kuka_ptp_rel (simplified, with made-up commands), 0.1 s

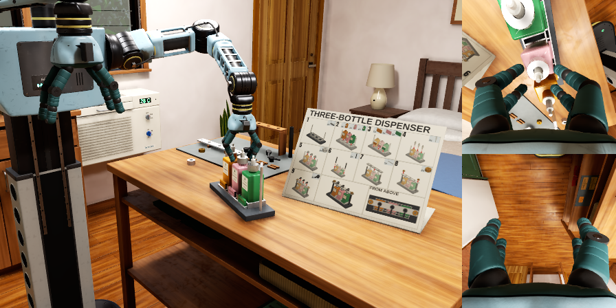R joints 115 21 -101 64 -69 98 133, 555 -125 383, 0 0 -100, 0 100 0, 112, tips 19 -66 131, 19 66 131, -19 66 131, -19 -66 131. L joints -44 106 23 105 -84 66 -102, 420 415 144, 0 -1 -100, -57 -82 1, 43, tips 18 29 131, 19 -30 131, -19 -28 131, -19 28 131. Torso joints 796. Base. Camera 1315 -444 548, -70 64 -31, 67 74 1

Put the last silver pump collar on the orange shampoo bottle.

L: PTP_REL {A1 1.76, A2 -0.71, A3 0.01, A4 0.45, A5 0.02, A6 1.79, A7 -0.06}
L: GRIP(42.3)
L: SET_ring({ring_x 0.0, ring_y 1.1, ring_z -0.2})
